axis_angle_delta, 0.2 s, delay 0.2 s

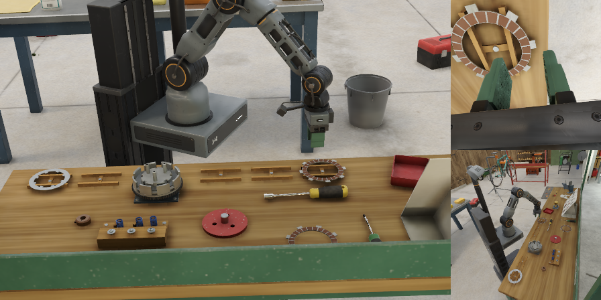R 503 -10 887, 1 0 -100, -52 85 -1, 39. Base. Camera 1025 -1490 1740, -43 76 -49, 88 47 -4

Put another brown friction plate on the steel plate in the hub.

position: 1.0 0.7 -3.8; rotation: 0.13 -0.19 0.97 1.4
base: 0.0 0.0 0.0
